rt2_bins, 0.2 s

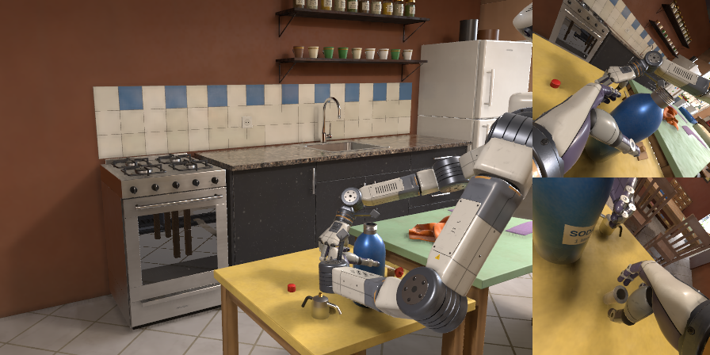R 631 -29 58, 0 -1 -100, 9 100 -1, 57, tips 15 11 124, 23 83 125, 6 83 125, -10 40 66, -21 39 59. L 488 71 148, -27 -94 -21, -96 27 0, 96, tips 15 12 123, 21 -105 124, 4 -106 125, -13 -107 121, -28 -104 102. Base. Camera -151 1212 641, 64 -74 -20, -76 -65 -1

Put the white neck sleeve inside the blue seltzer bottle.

0 128 128 126 128 128 128 125 128 131 128 128 125 128 128 125 128 128 128 127 128 128 128 124 114 125 128 128 128 0 128 128 128 128 128 128 128 128 128 128 128 128 128 128 128 128 128 128
